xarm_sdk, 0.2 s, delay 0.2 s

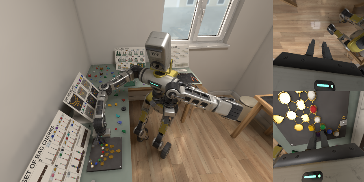R 556 -119 34, 0 0 -100, 67 -74 0, 15. L 339 214 316, 0 -1 -100, -87 -49 1, 24. Base. Camera 785 359 877, -61 -48 -63, -61 79 -1
right.set_servo_cartesian([555.5, -118.7, 34.1, -180.0, -0.1, 42.3])
right.set_gripper_position(115)
left.set_servo_cartesian([338.8, 214.1, 315.9, 179.7, -0.3, -60.7])
left.set_gripper_position(188)
base.move(0.0, 0.0, 0.0)

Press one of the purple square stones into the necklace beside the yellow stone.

right.set_servo_cartesian([554.9, -119.3, 33.1, -179.8, 0.0, 42.4])
right.set_gripper_position(0)
left.set_servo_cartesian([339.8, 213.8, 316.5, 179.6, -0.3, -60.7])
base.move(0.0, -0.1, 0.0)
